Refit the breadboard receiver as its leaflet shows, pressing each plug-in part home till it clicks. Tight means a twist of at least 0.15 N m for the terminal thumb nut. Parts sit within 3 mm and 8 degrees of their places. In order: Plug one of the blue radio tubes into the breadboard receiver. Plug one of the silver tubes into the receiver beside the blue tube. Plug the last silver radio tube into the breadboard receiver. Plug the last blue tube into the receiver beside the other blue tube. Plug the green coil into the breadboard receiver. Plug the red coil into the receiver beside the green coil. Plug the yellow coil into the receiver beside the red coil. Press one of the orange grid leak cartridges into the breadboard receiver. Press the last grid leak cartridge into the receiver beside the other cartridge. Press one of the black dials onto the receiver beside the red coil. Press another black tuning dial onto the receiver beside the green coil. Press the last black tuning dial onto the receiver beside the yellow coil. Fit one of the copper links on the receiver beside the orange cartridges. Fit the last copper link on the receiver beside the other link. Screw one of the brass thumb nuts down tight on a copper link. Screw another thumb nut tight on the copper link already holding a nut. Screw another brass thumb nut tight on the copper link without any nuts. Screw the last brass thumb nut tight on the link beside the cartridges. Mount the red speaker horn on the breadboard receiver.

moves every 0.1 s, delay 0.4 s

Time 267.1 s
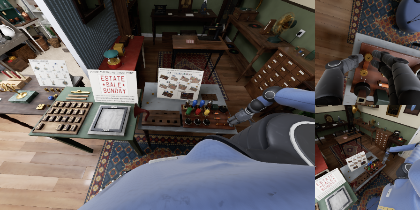C554 R661697351500600500403500475023t500477677i515522679m485522679e696552266 E480554

R498500500500450500500e500495506
R498500499500450500500
R498500499500451500500e500496505
R498500498500452500500
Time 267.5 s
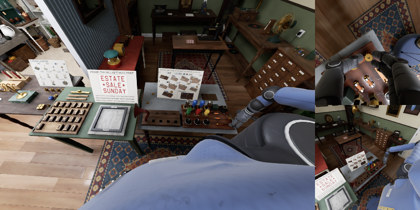C554 R661698351500600500445499417023t500477677i515522679m485522679e696549269 E480554

R498500500501467500500
R499500499
R499500499500498500500
hold
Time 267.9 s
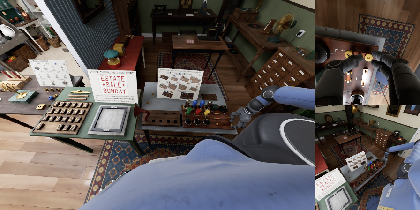C554 R660698351500600499515499401023t500477677i515522679m485522679e696547272 E480554

Rt500503500i500496500m500496500
R500501499500501500500t500506500i500494500m500494500
R500501498500503500500i500494500
R500501499500518500500t500506500i500494500m500498500e500503498
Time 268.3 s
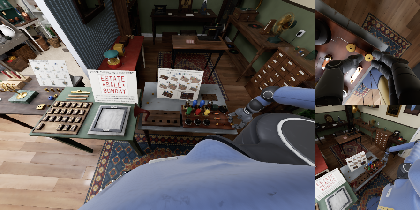C554 R660698351500600500543500410023t500477677i515522679m485522679e695546273 E480554

R500501499500537500500t500502499i500498499m500498499e501507496
R500501499500547500500t500505498i500496498m500495498
R500501499500550500500t500507496i500494497m500493497e500507495
R500501499500550500500t500508497
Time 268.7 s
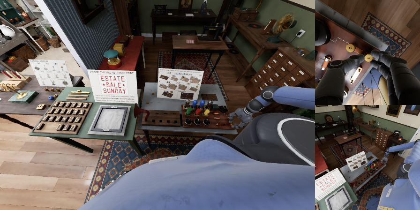C554 R660698351500600499542499409015t500481677i515518679m485518679e695546273 E480554

R500500499500550500500i500495498e500508494
R500500499500550499500
R500500498500550499500e500509494
R500500498500550500500
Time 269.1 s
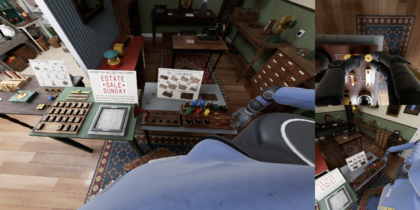C554 R660698351499600500481499402013t500482677i515516678m485517678e696548271 E480554

R500500498500550500500e500509493
R499500498500549500500
R499500498500550500500e500508494
R499500498500550500500e500509493
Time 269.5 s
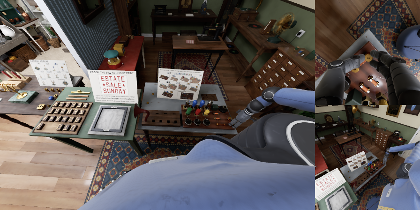C554 R661698351500600500420500440013t500482677i515516678m485517678e696551268 E480554

R499500498500550500500e499512494
R499500498500549500500
R499500499500546500500e499510496
R499500499500539500500
